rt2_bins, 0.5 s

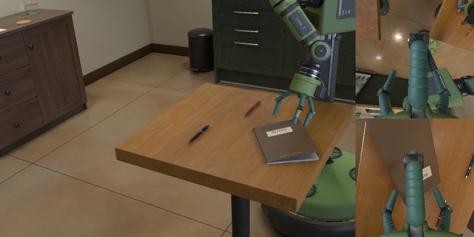R 470 -415 55, 22 -46 -86, 8 -87 49, 102. L 471 -29 459, 0 0 -100, 0 -100 0, 102. Camera 1569 -969 679, -88 16 -44, 21 97 -8

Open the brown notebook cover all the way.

0 126 115 156 109 132 128 0 128 128 128 128 128 128 0
